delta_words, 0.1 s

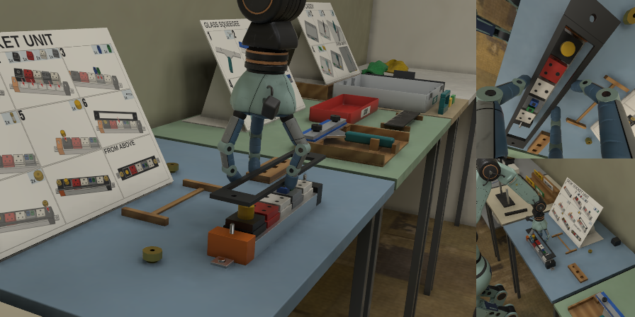R 43 257 866, -1 100 1, -90 -2 44, 64, tips 0 -52 147, 30 18 147, -29 17 147. Base. Camera 1145, 2 26 96, 100 -6 0

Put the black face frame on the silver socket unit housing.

R down 4 near 1 tipaway 0 close 15t500510499i495494498m505494498
